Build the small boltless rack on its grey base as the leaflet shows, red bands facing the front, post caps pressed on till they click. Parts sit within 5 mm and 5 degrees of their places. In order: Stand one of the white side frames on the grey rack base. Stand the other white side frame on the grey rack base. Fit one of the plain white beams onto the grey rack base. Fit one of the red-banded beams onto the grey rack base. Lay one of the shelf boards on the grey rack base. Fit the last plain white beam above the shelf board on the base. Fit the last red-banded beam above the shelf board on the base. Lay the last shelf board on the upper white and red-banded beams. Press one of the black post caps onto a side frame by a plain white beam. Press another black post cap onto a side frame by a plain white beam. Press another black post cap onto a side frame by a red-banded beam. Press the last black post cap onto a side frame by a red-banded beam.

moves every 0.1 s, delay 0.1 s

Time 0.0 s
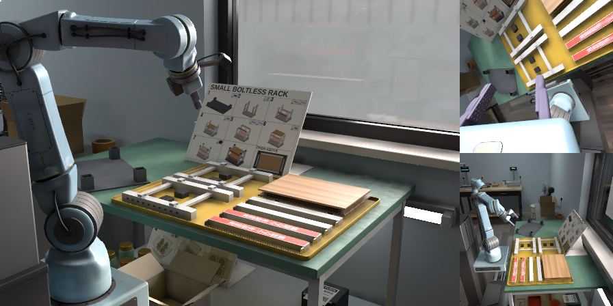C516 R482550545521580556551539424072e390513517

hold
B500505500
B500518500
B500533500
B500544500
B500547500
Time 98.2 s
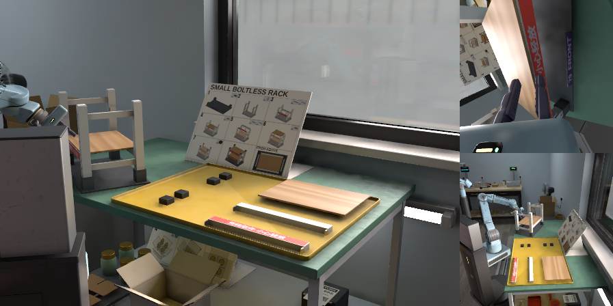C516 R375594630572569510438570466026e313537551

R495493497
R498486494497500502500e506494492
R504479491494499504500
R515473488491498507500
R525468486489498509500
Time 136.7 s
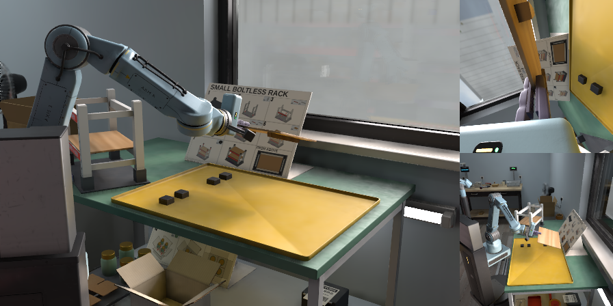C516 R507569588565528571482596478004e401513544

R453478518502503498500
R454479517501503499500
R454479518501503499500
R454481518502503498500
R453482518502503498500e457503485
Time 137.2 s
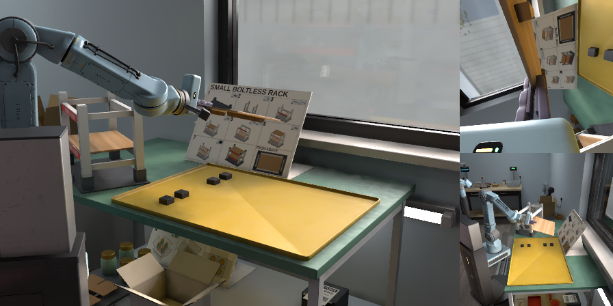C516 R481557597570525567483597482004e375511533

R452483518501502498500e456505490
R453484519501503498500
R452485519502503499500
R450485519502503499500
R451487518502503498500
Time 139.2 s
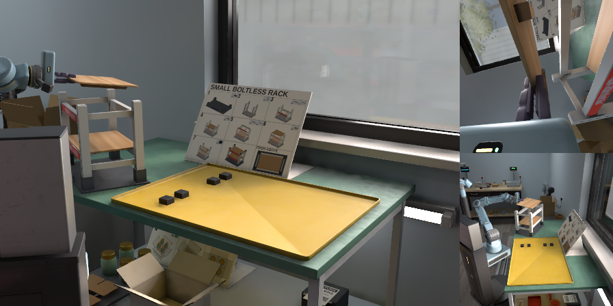C516 R381546634586512550490599494004e293560544

R499509500
R500505499
hold
hold
hold
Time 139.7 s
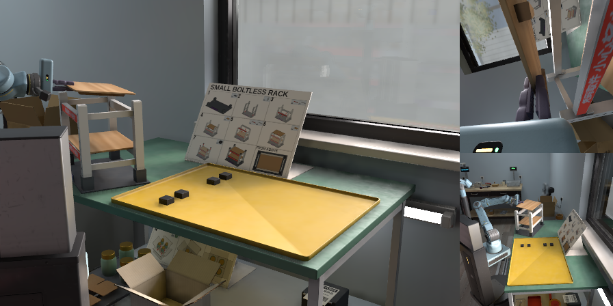C516 R380550634586511549490599495004e292562544

hold
R501501501
R502502501500501499500
R502504501
R502507501500501499500
R502510500
R501511500
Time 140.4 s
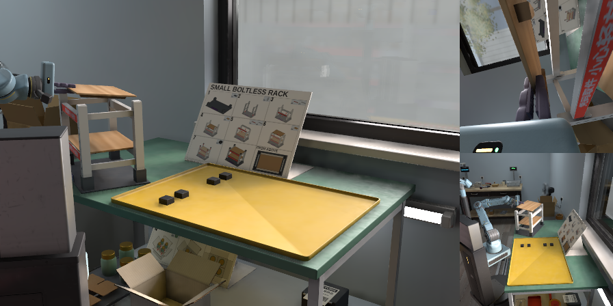C516 R382553635587511548491599495004e291564546

R500512499
R500514500
R500514500
R500512500
R500508500
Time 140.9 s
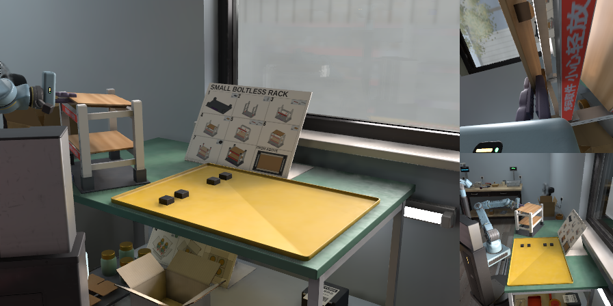C516 R382561635587511548491599495004e289568547

R500505500
R500503500
hold
hold
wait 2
R500500499500500500526
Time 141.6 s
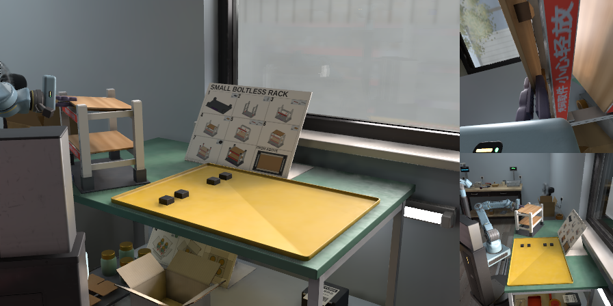C516 R382562635587511548491599495004e288569547

hold
R500500500
hold
hold
hold
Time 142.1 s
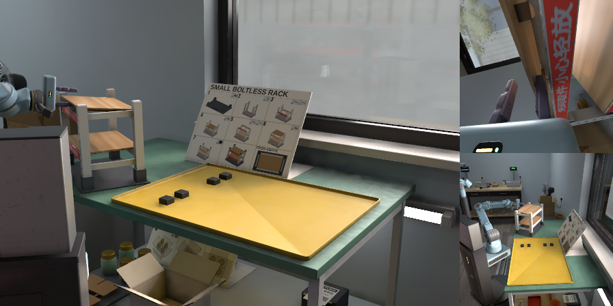C516 R382562635587511548490599495032e288569547

R500500500499500502500
R500500500498500504500
R500501500495500508500
R499502500493500513500
R500502499492500515500e524461490
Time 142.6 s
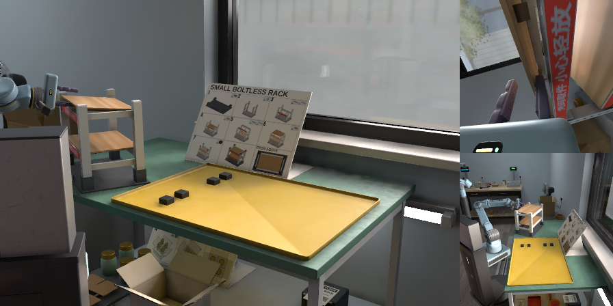C516 R381563635585525547478597488032e294559544

R499501499491500516500
R499501500491500517500
R499501500491500517500
R498502500491500516500
R498501499491500516500
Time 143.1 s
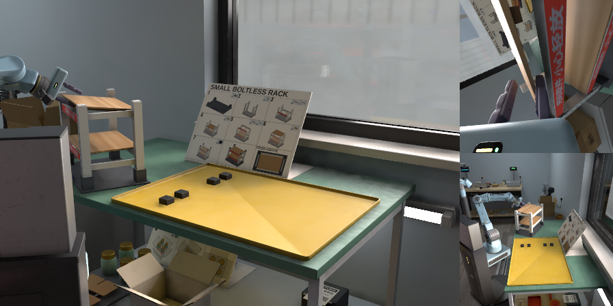C516 R381564635572557539450582472032e310539541

R498501498493500514500
R496501497495500510500e515488500
R493501497497500505500
R493501497
R494502497
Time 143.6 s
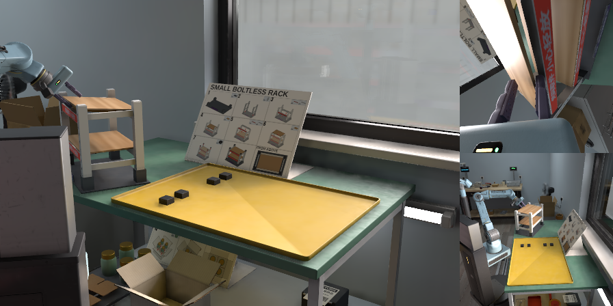C516 R378564633563570534438571466032e317533540

R495503497
R495503497
R494502497
R495501497
R496501498
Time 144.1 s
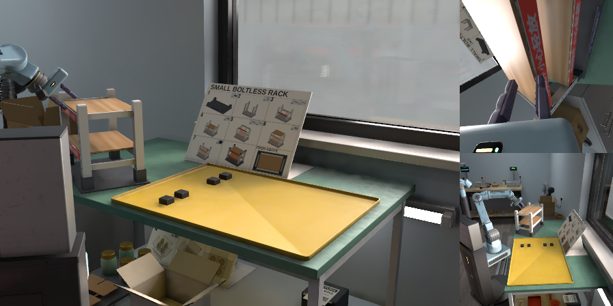C516 R375566631563570534439571466032e315534538

R497500498
hold
R500500500
hold
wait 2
R497497499
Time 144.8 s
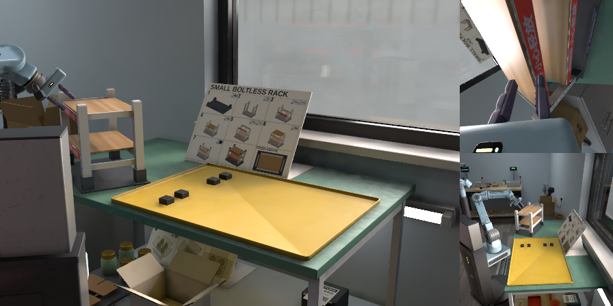C516 R374566631563570534439571466032e315534538

R496493498
R499489499501497499500
R505487502502495498500
R516486507504491496500
R527486512505487494500
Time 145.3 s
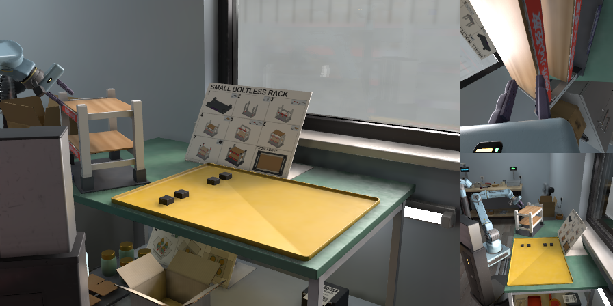C516 R375560631562568539442573464032e318532535

R536490515506486492500
R539493517507485491500
R540495517506484490500
R542495516506484489500
R542496516505485489500
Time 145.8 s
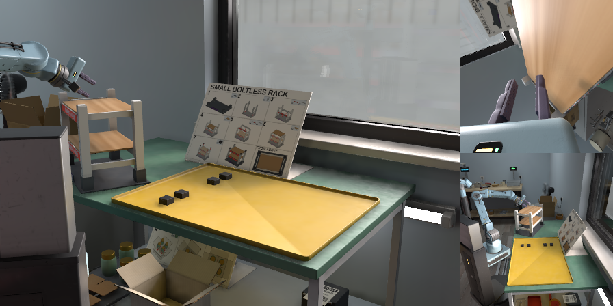C516 R393556639558555560463584460032e331524534

R544496515504485488500
R545496513504485487500
R543495511503486487506
R545496510501487486500
R546496509500487486500
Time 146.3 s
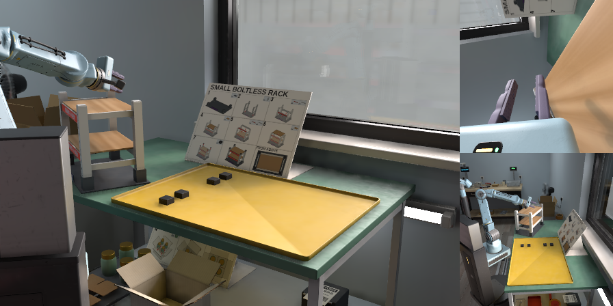C516 R419553648548536580498592460035e358513539

R546495507499487485500
R545497506498489485500
R544500504497490485500
R545504501495490485500
R544511497493491485500
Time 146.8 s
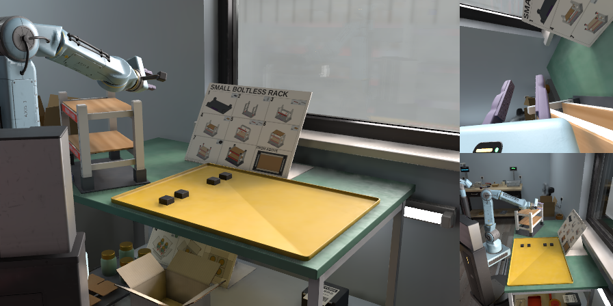C516 R444552651538528588533585459038e382511544

R543519495491492485500
R541527493490493485500
R539533491489494486500
R536537489487495488500
R534538487485495489500
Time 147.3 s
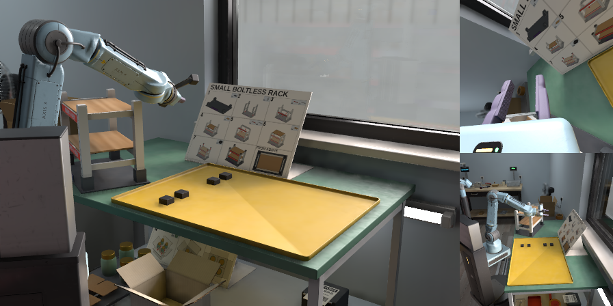C516 R466566648534534587560564451038e400514551

R531536485485495490500
R530537483484496490500
R527536483483496492500
R524535482482496493500
R523534480482497495500
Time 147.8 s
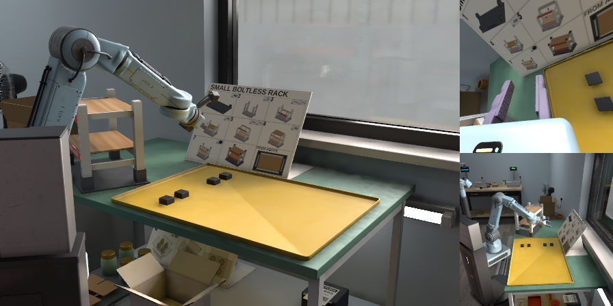C516 R483586640535553577574535442038e413518555

R520532479482497496500
R519531478482496497500
R517530478482496498500
R514528479482497499500
R513523481484498499500
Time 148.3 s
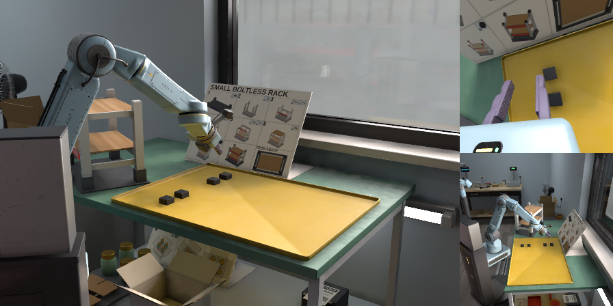C516 R494603628534574558580509441038e419522562

R508516487489498500500
R505510492493499500500
R502505496
R501502498498500500500
hold
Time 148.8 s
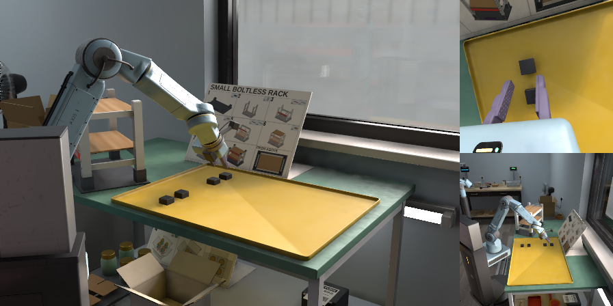C516 R497610623534582547581500442038e420524566

hold
hold
R501504503501500500500
R503509505
R505514507
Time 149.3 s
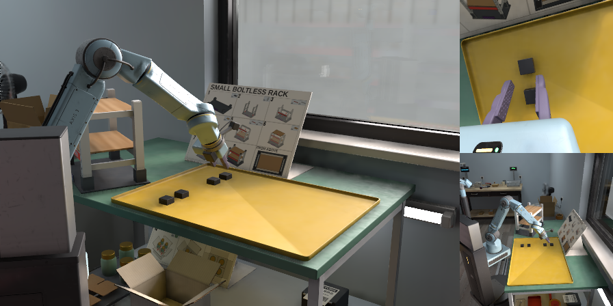C516 R498611623534582547581500442038e421525567

R506516510500499500500
R506516510
R506514508
R504509505
R503506504
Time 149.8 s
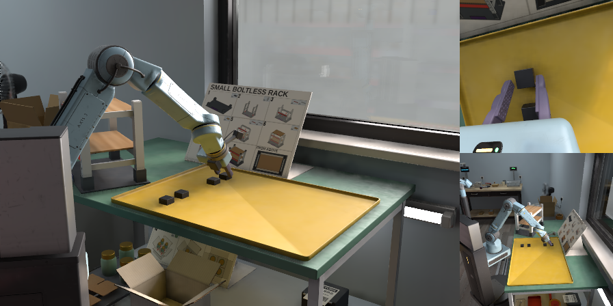C516 R501619628533582547582500442038e427529571

R501503502501500500500
hold
hold
hold
R500500500500500500482
hold
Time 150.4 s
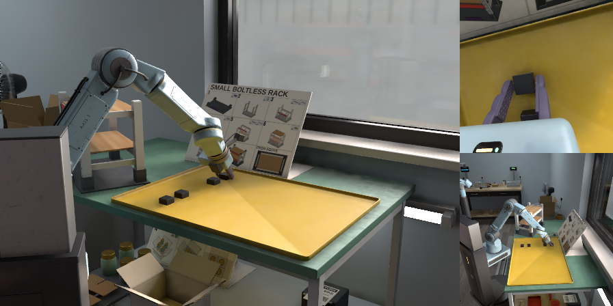C516 R501620629533582547582500442038e428530571

hold
hold
hold
hold
hold
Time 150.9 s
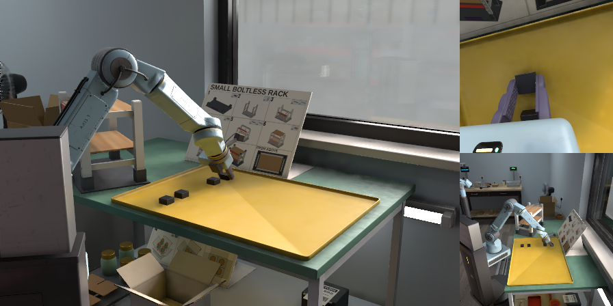C516 R501620629533582547582500442029e428530571

hold
R500496500
R500492500
R498484500
R496475502499499500500
R487468506499496501500
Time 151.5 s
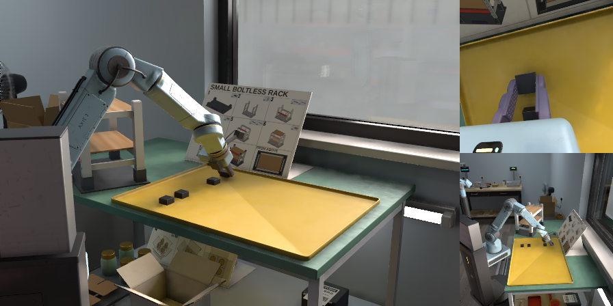C516 R501615629533582547582500443029e424527571

R478467510499494501500
R469466513498491500500
R461468517497489501500
R458470520497488501500e476488491
R458471521498487501500
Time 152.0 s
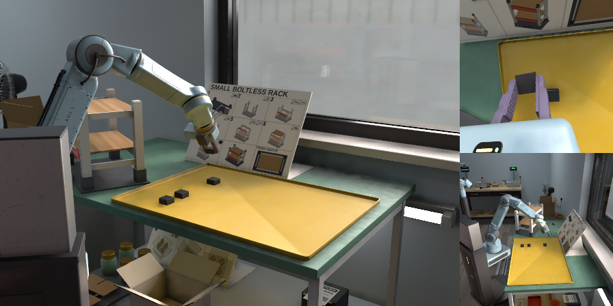C516 R485597636524584549590499456029e410520568

R457470521499487501500
R456469522499487501500
R457469522498487501500
R457470523499486501500
R457470524500486501500
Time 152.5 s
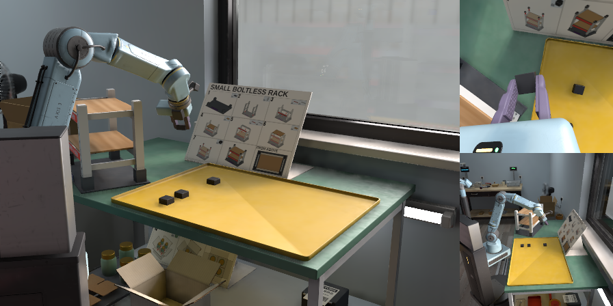C516 R461580647511585551598500480029e400516564

R458472524500487501500
R458474525500486501500
R456475527500486501500
R456477528501486501500
R456478529501485500500
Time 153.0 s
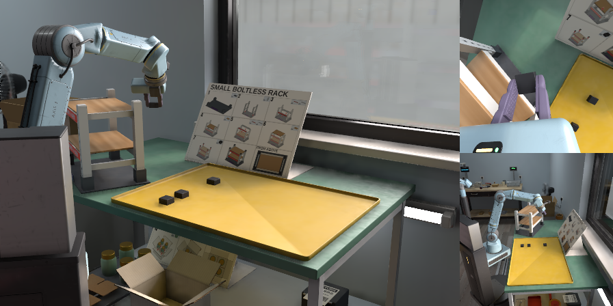C516 R437565660496586552600501506029e395516566

R456478529502485500500
R457478529502486501500
R457477530502486501500
R458479530503486501500
R462484528503487501500
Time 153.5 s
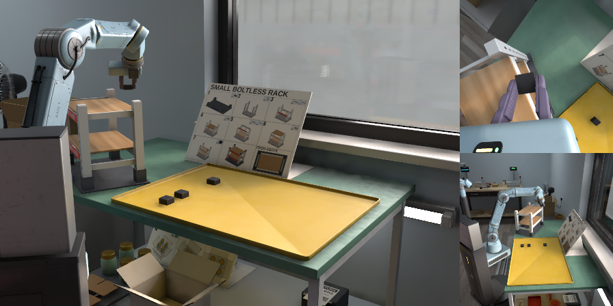C516 R413553676482584551595501533029e394519575

R467489525503488501500
R476499519502492500500
R486507510501495500500
R493510504
R499509501
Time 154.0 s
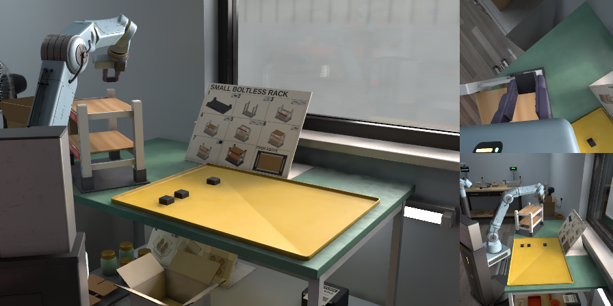C516 R399551686472582550588500548029e394522582

R501505500
R501503500e504500498
hold
R500500500
hold
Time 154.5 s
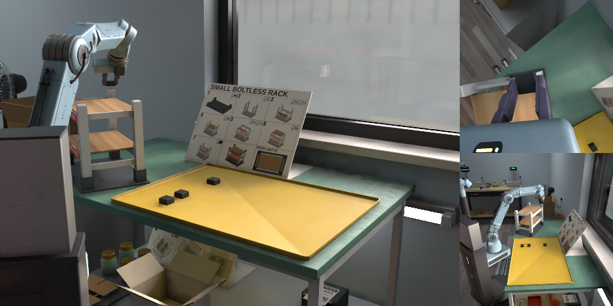C516 R399554686472582550588500548029e395522582

hold
hold
R500502500
R500504500
R500506500501500500500
R500507500
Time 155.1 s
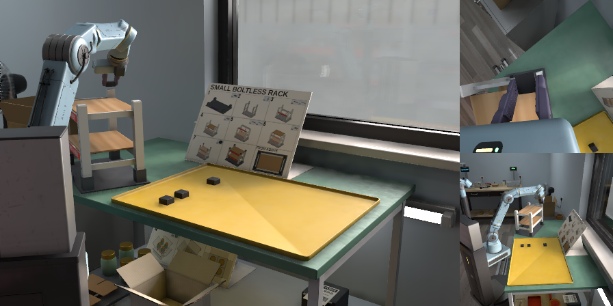C516 R399555686472582551588500548029e395522582

R501507499
R501507500
R500507500
R500507500
R499507500
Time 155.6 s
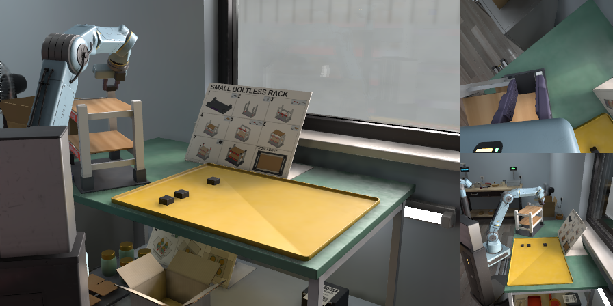C516 R399559686472581551588500548029e395522581

R499506501
R499507502
R499508502
hold
hold
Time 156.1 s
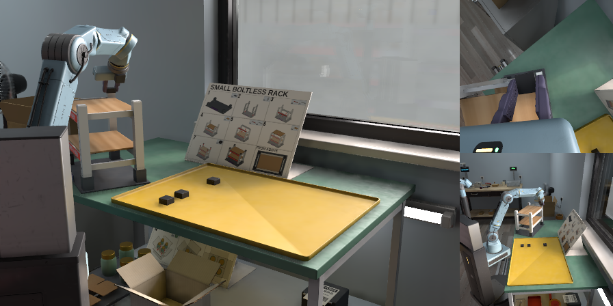C516 R399560686472581551588500547029e395522581

hold
R499505501
R499503501
R500501500
R500499500
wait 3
R500498500500500500511
hold
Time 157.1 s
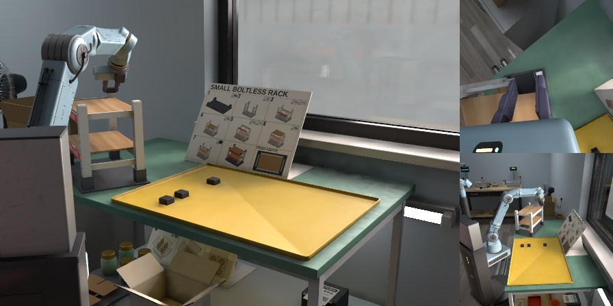C516 R399559686473582551588500547030e395522581

hold
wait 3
R500499500
R501496500
R503490499
R507485497500501499500
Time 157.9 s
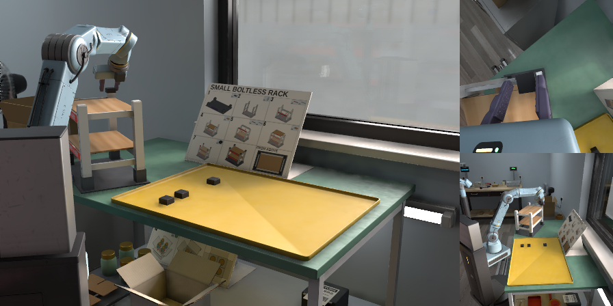C516 R400558686472582551588500547040e395522581

R513484492500503499500
R520488487500505500500
R530499481500509501500
R539510476500512501500
R543516472500513501500
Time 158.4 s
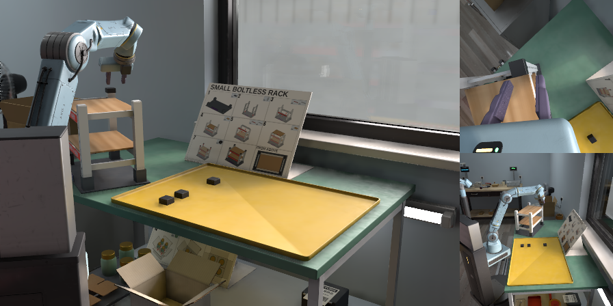C516 R411553679478582554593500537040e396519574

R543519471500514500497
R543521470499514500497
R543521468499514501500
R543521467499515501500
R541522466499515500500
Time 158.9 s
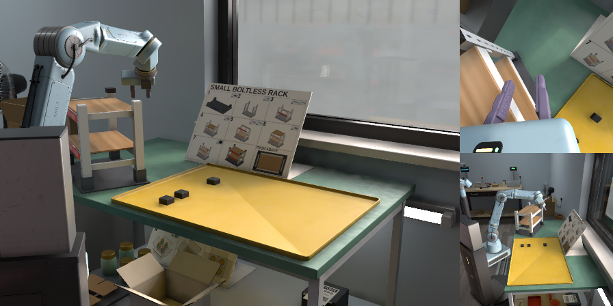C516 R435564663492582557599502512037e396516565

R540524466499515500500
R538525467499514500500
R537528466499514500500
R535530466500514500500
R534530467500514500500
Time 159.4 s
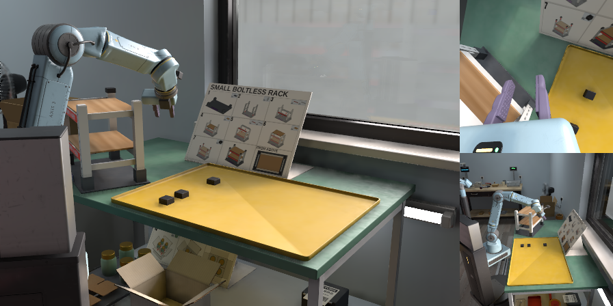C516 R457578645507582556599502484037e398515560

R533531466499513500500
R533533465499513500500
R531532466500513499500e514503497
R531533464500514499500
R530531464500513499500
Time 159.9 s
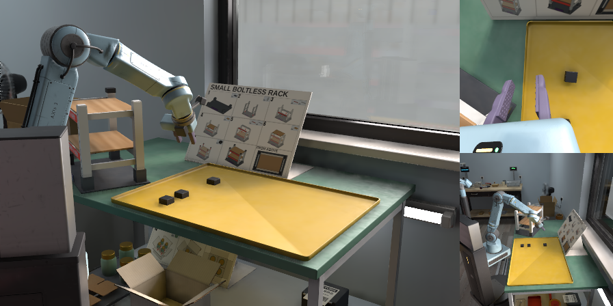C516 R475596626521582553592502460037e405516559

R527529467500512499500
R524525470500511499500
R517518478500508499500
R509511488500504499500
R504505494500502499500
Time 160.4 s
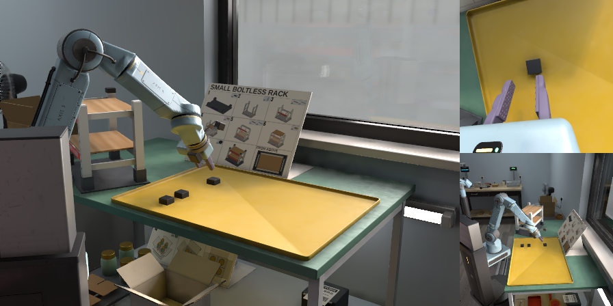C516 R487609611532582548583501444037e412519559

R502503497
hold
R500500500
hold
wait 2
R502504502
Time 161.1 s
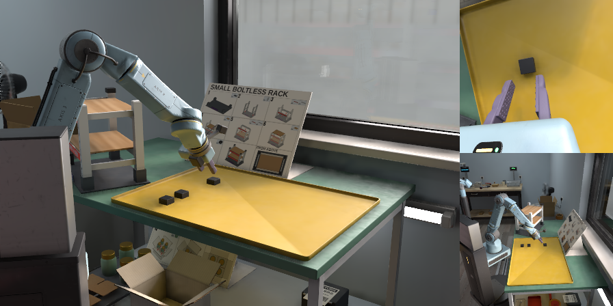C516 R488610610533582547582500442037e412519559

R504509505
R506514508
R506516509
R506516509
R506514508
